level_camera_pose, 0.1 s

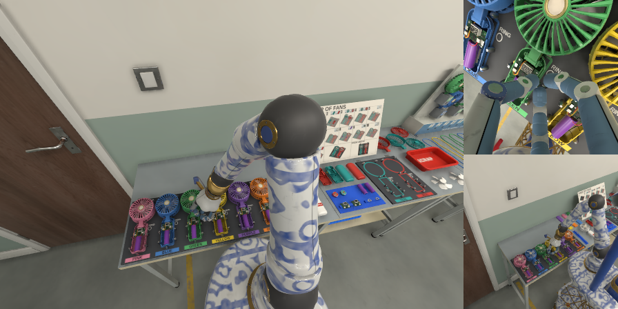R -120 676 315, -38 92 -7, 90 38 19, 8, tips 0 -11 147, 11 6 147, -11 5 147. Base. Camera 730, 0 73 69, 100 0 0
R470669329462592493590538519008t500500500i500500500m500500500 B500500500

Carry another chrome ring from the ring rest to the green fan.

R469670329463592490589538526000i489497494m510500495
